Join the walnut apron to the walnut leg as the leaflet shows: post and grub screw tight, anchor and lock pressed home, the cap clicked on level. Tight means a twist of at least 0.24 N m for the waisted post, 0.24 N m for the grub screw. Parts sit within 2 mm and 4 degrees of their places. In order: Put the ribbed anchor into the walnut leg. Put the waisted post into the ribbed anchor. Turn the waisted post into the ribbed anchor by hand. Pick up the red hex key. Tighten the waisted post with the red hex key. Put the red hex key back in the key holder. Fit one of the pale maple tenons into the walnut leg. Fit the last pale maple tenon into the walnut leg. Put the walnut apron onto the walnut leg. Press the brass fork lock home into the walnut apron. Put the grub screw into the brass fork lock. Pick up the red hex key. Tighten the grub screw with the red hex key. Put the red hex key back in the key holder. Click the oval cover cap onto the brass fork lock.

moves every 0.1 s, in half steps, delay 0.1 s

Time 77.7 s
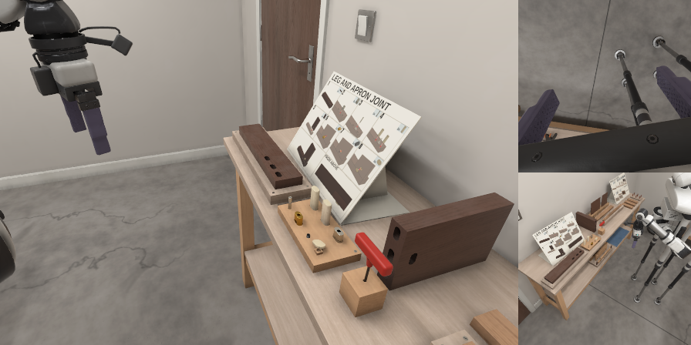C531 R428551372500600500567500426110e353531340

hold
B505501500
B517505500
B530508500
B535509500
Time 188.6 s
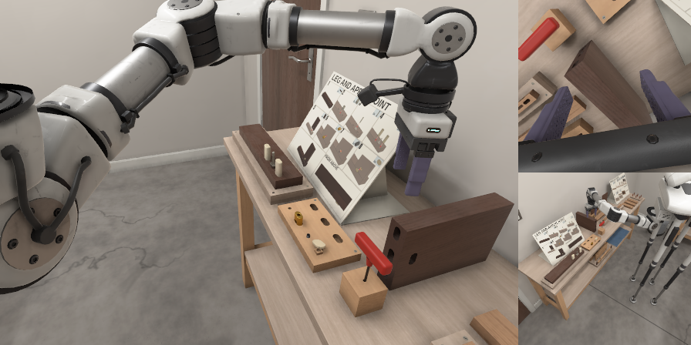C531 R563569367500600500510500599076e473511386

R565494409500458500500
R560494416500460500500
R555492425500464500500
R542494441501474498500
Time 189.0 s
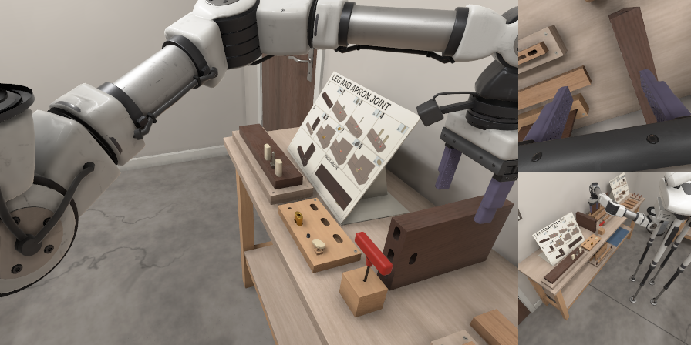C531 R578567347500600500478500598076e492509374

R528496461501482498500
R513498482
hold
R501500498500500500500
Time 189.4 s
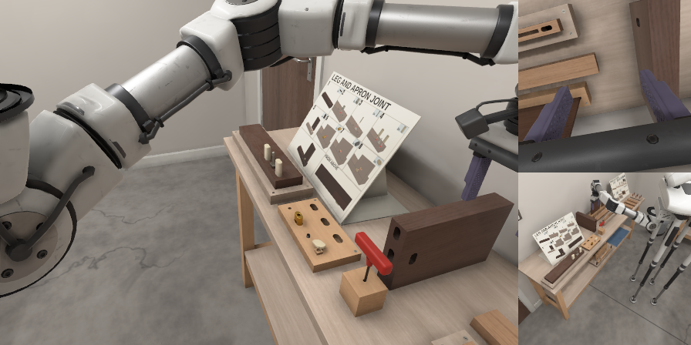C531 R582567341500600500470500595076e496509370

hold
R500502500
R501504509
R501506520
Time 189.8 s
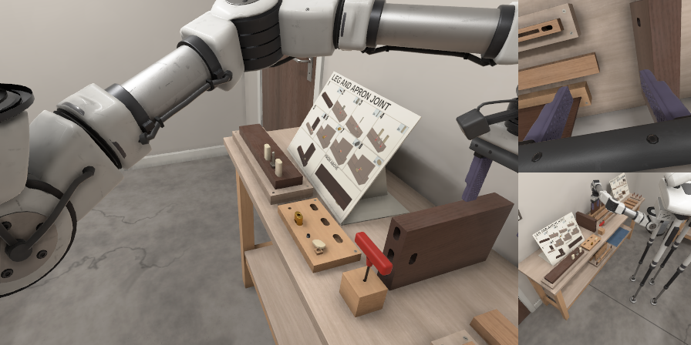C531 R582567341500600500470500595076e497509370

R502510539
R504516562
R505522581
R505526592499498502500
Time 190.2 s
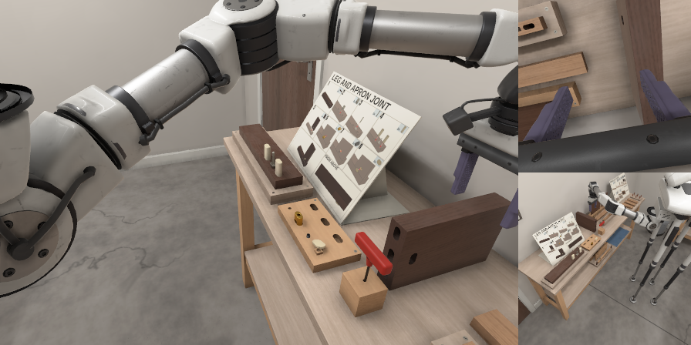C531 R582570354500600500470500595076e495512373

R510534581
R518542558
R519540533
R516530515
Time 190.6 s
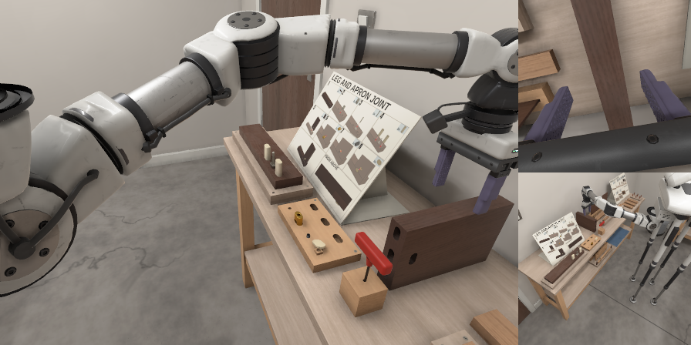C531 R585577366499600499469501595076e495517374

R509516504
hold
R502502501
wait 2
R500504500
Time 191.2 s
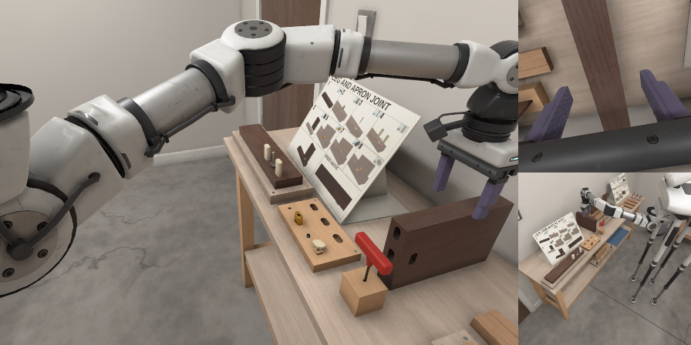C531 R587580367500600500469500595076e497520373

R500514500501500498500
R500530500
R500548500
R500560500
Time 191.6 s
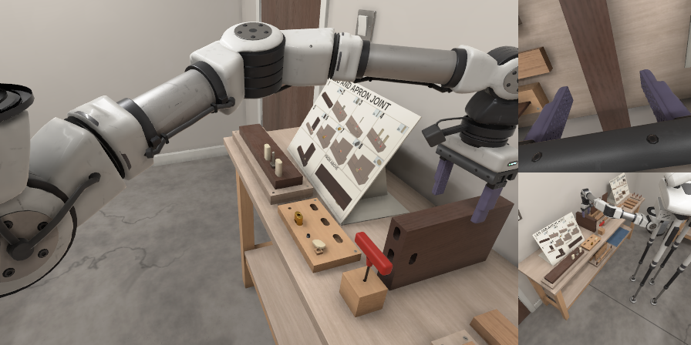C531 R587583367500600500469500595076e497521374

R498564499
R498562499
R500558500
R501548498
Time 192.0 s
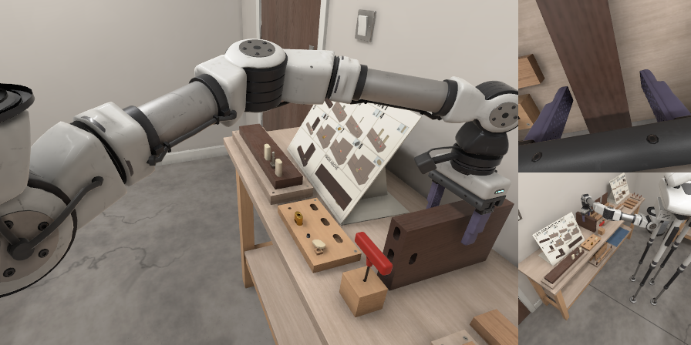C531 R586596367500600500469500595076e498527375

R500532500
R500516500
hold
hold
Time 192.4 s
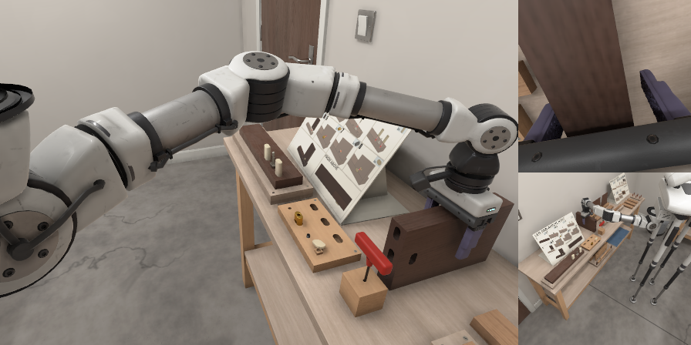C531 R587603367500600500469500595076e498531375

R500500500500500500460
R500500500500500500460
R500500500500500500460
hold
R500500500500500500460
R500500500500500500473
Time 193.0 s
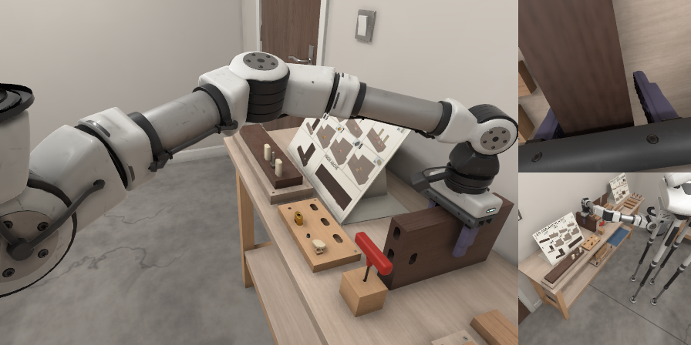C531 R587603367500600500469500595055e498531375

hold
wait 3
R500488500
R500472500
R500444500
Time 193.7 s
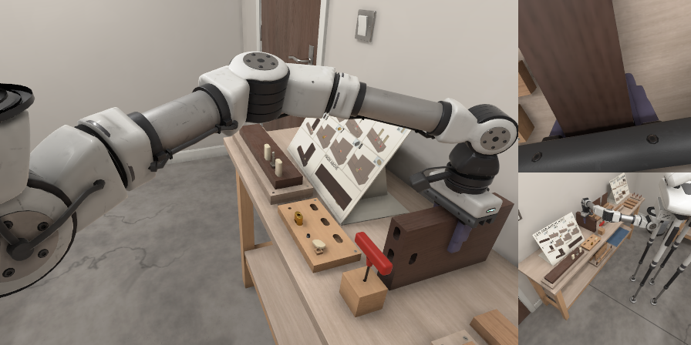C531 R587603367500600500469500595040e498530375

R500418500
R500400500
R502396501
R502400501
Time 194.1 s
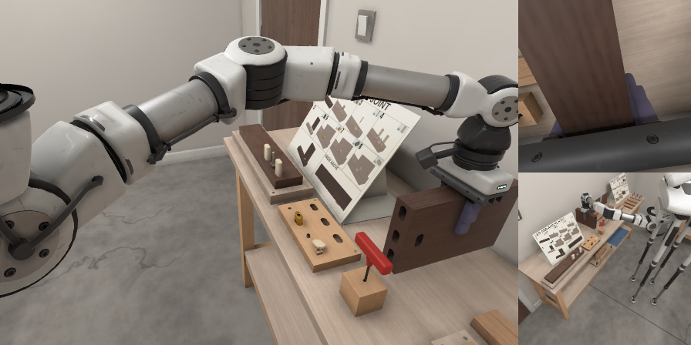C531 R587587367500600500469500595040e497521374

R500404500500502500500
R494410498500512500500
R488418498501522498500
R481440495501538498500
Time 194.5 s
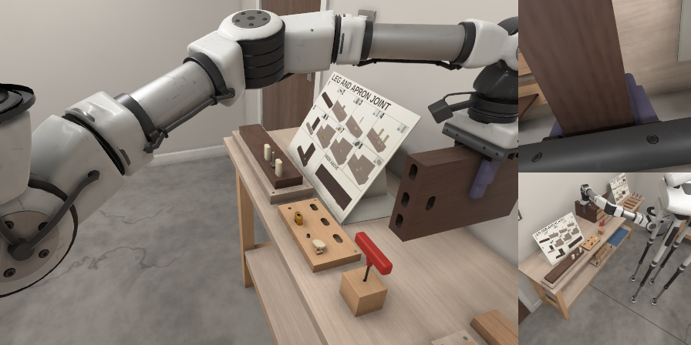C531 R586569367500600500475500597040e496513372

R473462492500552500500
R468478490500560500500
R466484489500564500500
R466486489500568500500
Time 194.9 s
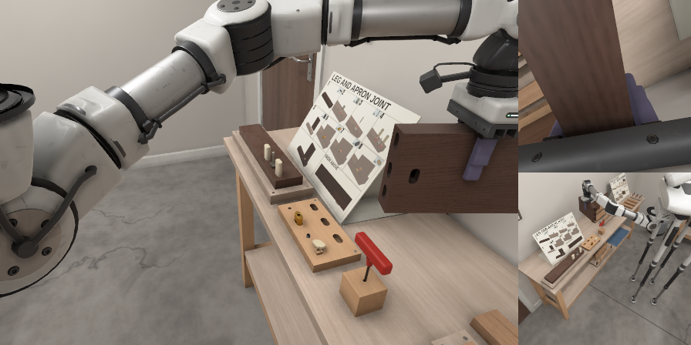C531 R581562365500600500507500600040e492511375

R466486489500568500500
R465486491500568500500
R464486488500568500500
R464486488500568500500
